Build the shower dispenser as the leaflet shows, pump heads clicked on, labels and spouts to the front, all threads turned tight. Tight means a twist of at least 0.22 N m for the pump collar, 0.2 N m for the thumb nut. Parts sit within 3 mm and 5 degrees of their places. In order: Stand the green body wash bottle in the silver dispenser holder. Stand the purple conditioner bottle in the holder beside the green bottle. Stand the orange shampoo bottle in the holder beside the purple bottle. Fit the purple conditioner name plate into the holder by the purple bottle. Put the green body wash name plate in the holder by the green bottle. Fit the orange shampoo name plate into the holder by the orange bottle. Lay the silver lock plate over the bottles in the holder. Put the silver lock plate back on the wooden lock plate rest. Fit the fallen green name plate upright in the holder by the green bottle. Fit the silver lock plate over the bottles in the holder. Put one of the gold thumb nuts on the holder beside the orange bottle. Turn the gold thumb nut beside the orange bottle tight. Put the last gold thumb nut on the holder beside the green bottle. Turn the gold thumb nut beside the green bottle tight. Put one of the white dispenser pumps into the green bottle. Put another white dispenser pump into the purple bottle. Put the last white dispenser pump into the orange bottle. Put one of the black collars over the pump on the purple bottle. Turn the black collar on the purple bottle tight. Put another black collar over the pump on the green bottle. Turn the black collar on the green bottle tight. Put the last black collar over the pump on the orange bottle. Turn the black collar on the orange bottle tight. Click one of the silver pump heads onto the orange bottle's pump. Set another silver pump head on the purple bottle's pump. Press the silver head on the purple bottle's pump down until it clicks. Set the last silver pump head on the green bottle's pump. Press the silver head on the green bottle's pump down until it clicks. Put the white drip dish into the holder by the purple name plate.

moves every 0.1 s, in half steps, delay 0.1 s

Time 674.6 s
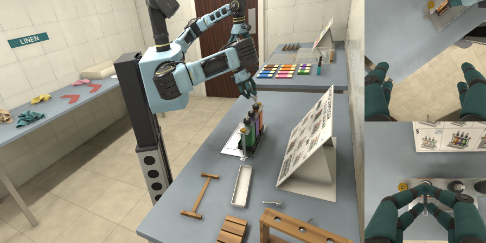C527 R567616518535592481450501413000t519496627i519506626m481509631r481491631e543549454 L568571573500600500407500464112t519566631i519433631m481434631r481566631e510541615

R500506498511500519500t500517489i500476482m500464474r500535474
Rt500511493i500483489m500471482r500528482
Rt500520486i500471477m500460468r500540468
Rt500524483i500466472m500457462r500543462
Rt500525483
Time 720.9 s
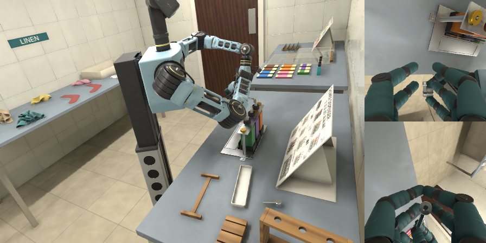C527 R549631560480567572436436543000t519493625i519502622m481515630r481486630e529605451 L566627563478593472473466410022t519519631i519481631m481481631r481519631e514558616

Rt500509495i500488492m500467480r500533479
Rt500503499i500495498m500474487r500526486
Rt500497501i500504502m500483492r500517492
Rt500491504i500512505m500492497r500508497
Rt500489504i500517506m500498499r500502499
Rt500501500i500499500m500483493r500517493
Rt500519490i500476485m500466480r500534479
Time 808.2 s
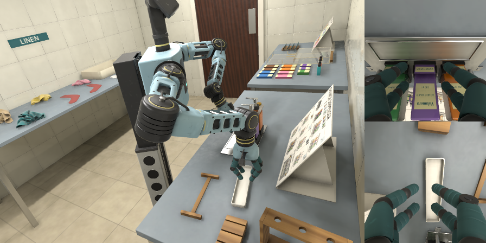C527 R533645409500600500407500536020t519482631i519518631m481518631r481482631e473559372 L543652510543587476550499586057t519537631i519464631m481463631r481536631e538568588

R498562504 L530462570505470512500
R496546504e518512499 L552466597509452521500e464448562
Re512508501 L559470618508440527500e451448571
R498508502 L547474637508430533500e439456578
L529478648504424536500e422474585
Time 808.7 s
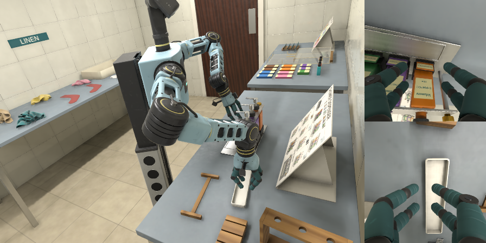C527 R533654409499600500407499536020t519482631i519518631m481518631r481482631e478561372 L551645528537592491526500597057t519537631i519464631m481463631r481537631e532560599

L500480652502420538500e404498592
L474484651498420538500
L447488645494422538500
L425490634492428536500
L419492611490438529500
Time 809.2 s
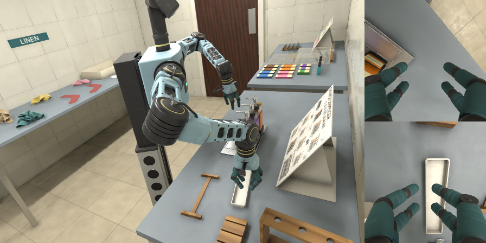C527 R533655409500600500407500536020t519482631i519518631m481518631r481482631e478562372 L548642557513599503472501596057t519537631i519464631m481463631r481537631e512558618

L424494585493452522500
L447498553495468514500
L470500528
hold
hold
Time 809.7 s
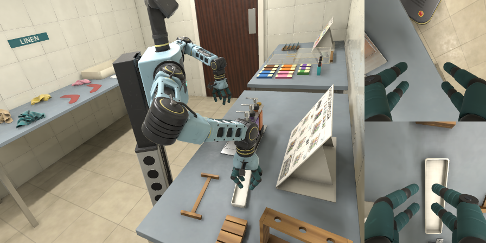C527 R533654409500600500407500536020t519482631i519518631m481518631r481482631e478562372 L536641571501600500448501585057t519537631i519464631m481463631r481537631e489562626

hold
hold
R505508522
R511520543
R518536561
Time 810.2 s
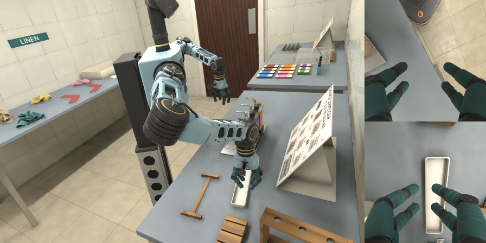C527 R533655411500600500407500536020t519482631i519518631m481518631r481482631e479562372 L536641571500600500447500585057t519537631i519464631m481463631r481537631e489562626

R522550566
R515556549
R506554528
R499538512
hold
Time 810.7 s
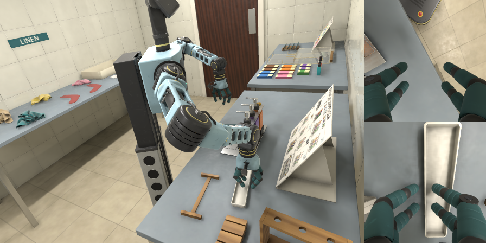C527 R537665420499600500407499536020t519482631i519518631m481518631r481482631e490570374 L536641571500600500447500585057t519537631i519464631m481463631r481537631e489562626

R498508500
Rt500505500i500495500m500496500r500505500
hold
Rt500505500m500496500r500505500
Rt500505500i500495500m500496500r500505500
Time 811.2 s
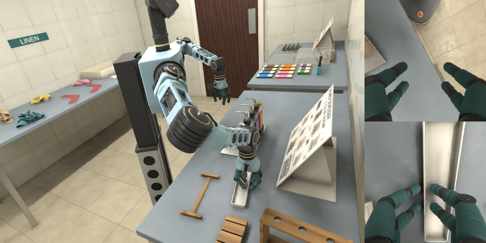C527 R537667421499600500407500536012t519486631i519514631m481515631r481486631e491571375 L536641571500600500447500585057t519537631i519464631m481463631r481537631e489562626

Rt500505500i500495500m500496500r500505500
Rt500505500m500496500r500505500
Rt500505500i500495500m500496500r500505500
Rt500500499i500495500m500496500r500505500
Ri500500501m500496500r500501500
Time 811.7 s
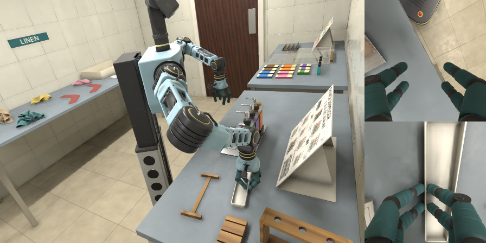C527 R537667421500600500407500536001t519492632i519509631m481510631r481492631e491571375 L536641571500600500447500585057t519537631i519464631m481463631r481537631e489562626

Ri500500499m500495500r500500499
Rt500505499i500493497m500494498r500508497
Rt500513495i500481491m500483491r500520490
Rt500520490i500472483m500474483r500530482
Rt500520489i500470481m500472481r500531480
Rm500472481
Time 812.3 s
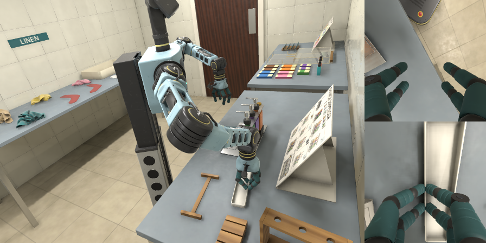C527 R537667421500600500407500536000t519494630i519507631m481506631r481494631e491571375 L536641571500600500447500585057t519537631i519464631m481463631r481537631e489562626

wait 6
R500476506500492500500
R499452518500482500500
R497424542500462500500
R494404568500440500500
R494392590500420500500
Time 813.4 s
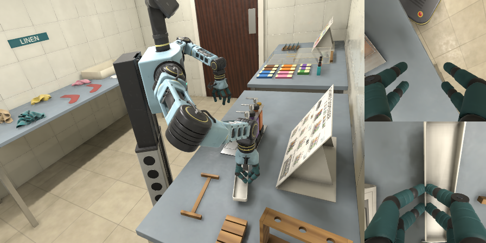C527 R537659424500600500403500524000t519494630i519507631m481507631r481494631e491570374 L536641571500600500447500585057t519537631i519464631m481463631r481537631e489562626

R493388604502408500500e551500515
R493388612502400500500e571502523
R493388616500394500500e592502534
R493392618500390500500e607502547
R492394622500388500500e620496562
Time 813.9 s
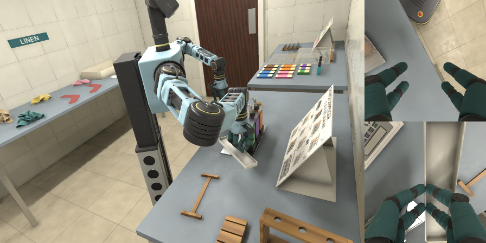C527 R536637446500600500408500460000t519494630i519507631m481507631r481494631e500570377 L536641571500600500447500585057t519537631i519464631m481463631r481537631e489562626

R492398626500386500500
R492400628500384500500
R492406632500382502500
R492410634500378502500
R491420638502376502500
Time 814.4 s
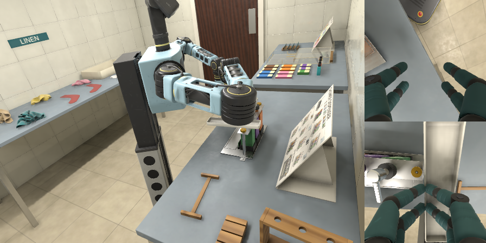C527 R535617471500600499465500406000t519494630i519507631m481507631r481494631e526568393 L536641571500600500447500585057t519537631i519464631m481463631r481537631e489562626

R489432638502376500500
R489450638502376500500
R489470638502376500500
R490506632502380500500
R490546622502390500500
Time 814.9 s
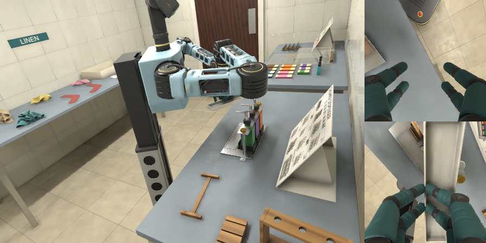C527 R534606499500600499549499413000t519494630i519507631m481507631r481494631e543563422 L536641571500600500447500585057t519537631i519464631m481463631r481537631e489562626

R494590598504412500500
R496624568504436500500
R498646538504462498500
R497656516
R498660504
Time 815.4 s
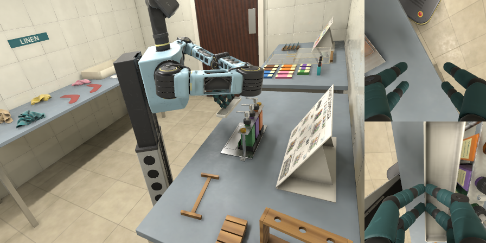C527 R533626516499600499586500449000t519494630i519507631m481507631r481494631e545570440 L536641572500600500447500585057t519537631i519464631m481463631r481537631e489562626

R498660500
R498646498
R498624496
R496584494
hold
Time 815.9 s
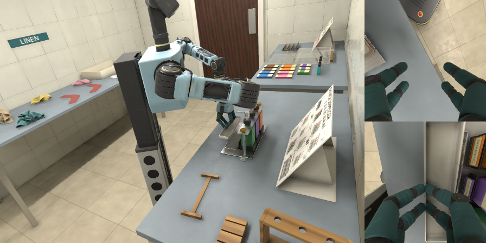C527 R533654517499600500587500450000t519494630i519507631m481507631r481494631e542583442 L536641571500600500447500585057t519537631i519464631m481463631r481537631e489562626

hold
hold
hold
hold
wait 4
R511504491496500496500
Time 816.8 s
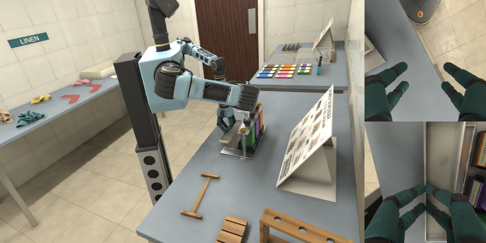C527 R533658516500600500587500450000t519494630i519507631m481507631r481494631e541585442 L536641571500600500447500585057t519537631i519464631m481463631r481537631e489562626

R523510483493500492500
R532514476491500487500
R534516476489500485500
R525518482
R513518489
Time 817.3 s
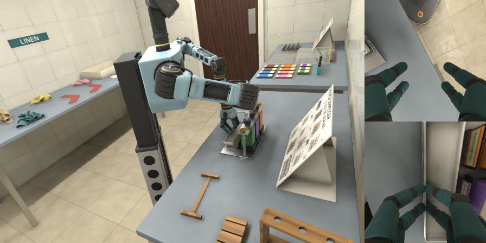C527 R538661513506600495586492450000t519494630i519507631m481507631r481494631e541584442 L536641571500600500447500585057t519537631i519464631m481463631r481537631e489562626

R504516494
R500512498
R498508502
R496504506t500520488i500471481m500473482r500529481
R496502504504500502500
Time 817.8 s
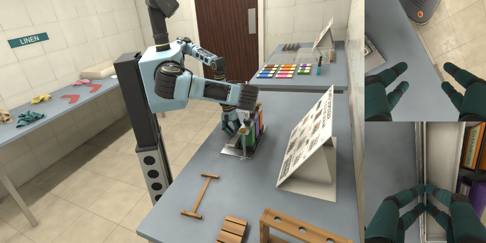C527 R539664512508599494586490450000t519494630i519507631m481507631r481494631e541585443 L536641571500600500447500585057t519537631i519464631m481463631r481537631e489562626

R498502502506500504500
R500502498509500509500
R500502496509500511500
R500502496507500508500
R500502496
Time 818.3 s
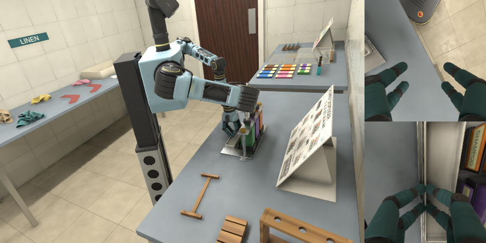C527 R539664513503600498587496450000t519494630i519507631m481507631r481494631e541586441 L536641571500600500447500585057t519537631i519464631m481463631r481537631e489562626

R500500496504500502500
hold
hold
hold
Rt500515492i500477487m500479488r500523487
Rt500505497i500492496m500492496r500508496
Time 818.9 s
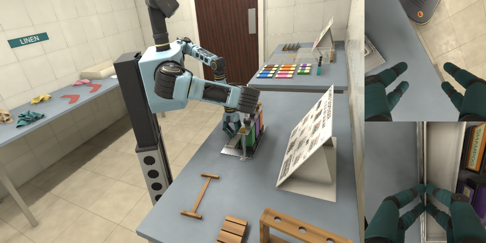C527 R539665512501600500587499450000t519494630i519507631m481507631r481494631e541586440 L536641571500600500447500585057t519537631i519464631m481463631r481537631e489562626

Rt500499500i500501500m500501500r500499500
Rt500497500i500503500m500503500r500497500
Rt500496500i500505500m500504500r500495500
Rt500491500i500508499m500508499r500490499
Rt500493501i500507500m500507500r500492500
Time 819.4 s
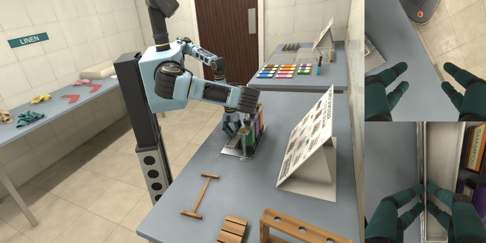C527 R539665512502600500587499450004t519491630i519510631m481510631r481490631e541586440 L536641571500600500447500585057t519537631i519464631m481463631r481537631e489562626

Ri500504500r500495500
Rr500499500
hold
R498498498
R498496498
hold
R498494500
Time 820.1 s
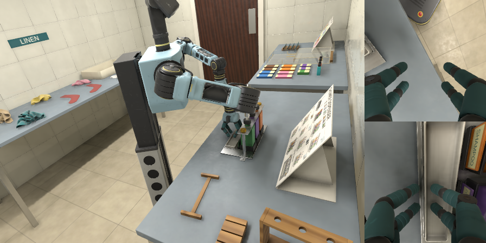C527 R539665512502600500587499450016t519484631i519516631m481517631r481483631e541586439 L536641571500600500447500585057t519537631i519464631m481463631r481537631e489562626

R498494500
hold
hold
R498498498
hold
hold
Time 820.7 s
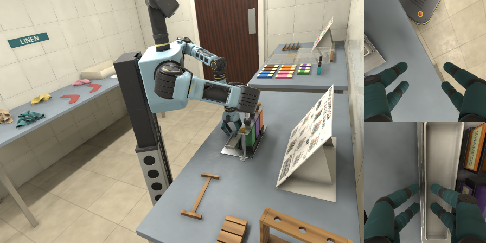C527 R539664513502600500587499450016t519484631i519516631m481517631r481483631e541586440 L536641571500600500447500585057t519537631i519464631m481463631r481537631e489562626

R492480496
R485460491t500494500i500506500m500506500r500494500
R466442472t500488500i500512500m500511500r500489500
R449432447m500510500
R435426426r500493500
R425420413
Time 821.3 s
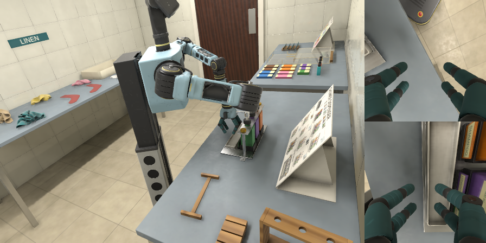C527 R535656509502600500587498450035t519474631i519525631m481525631r481475631e542582435 L536641572500600500447500585057t519537631i519464631m481463631r481537631e489562626

R422414409
R425406413
R436392428
R453380447
R483374479
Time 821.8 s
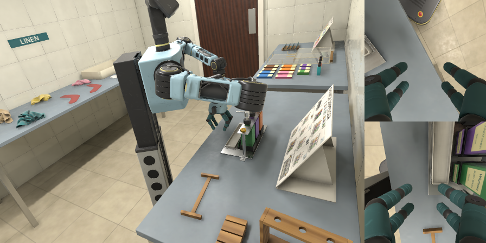C527 R521638493502600501587499450040t519472631i519528631m481528631r481472631e541574419 L536641571500600500447500585057t519537631i519464631m481463631r481537631e489562626

R513376513
R539384547
R558396570
R571408587
R576420593
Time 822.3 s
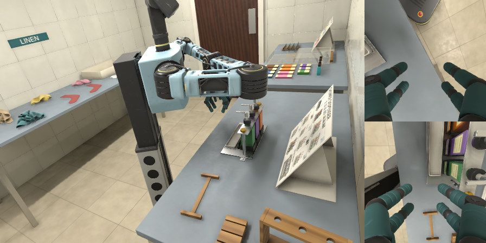C527 R524614496502600500587498450040t519472631i519528631m481528631r481472631e543563422 L536641571500600500447500585057t519537631i519464631m481463631r481537631e489562626

R571436587
R559450574
R539468549
hold
hold
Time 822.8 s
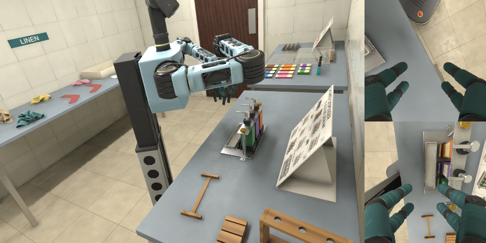C527 R538602512501600499587499450040t519472631i519528631m481528631r481472631e545556437 L536641572500600500447500585057t519537631i519464631m481463631r481537631e489562626

hold
hold
hold
hold
hold
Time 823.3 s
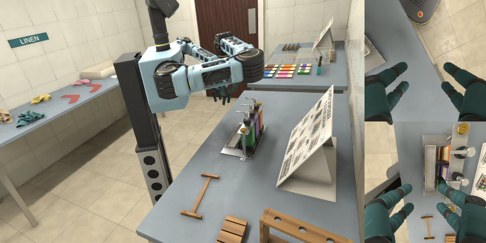C527 R539601513501600500587499450040t519472631i519528631m481528631r481472631e545556438 L536641571500600500447500585057t519537631i519464631m481463631r481537631e489562626

hold
hold
hold
hold
hold
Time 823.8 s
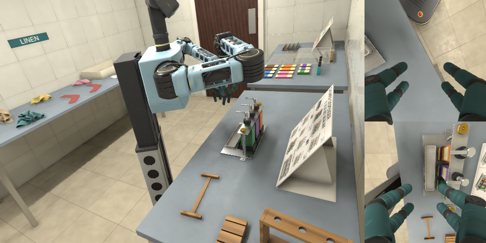C527 R539601513502600500587499450040t519472631i519528631m481528631r481472631e545556438 L536641571500600500447500585057t519537631i519464631m481463631r481537631e489562626

done
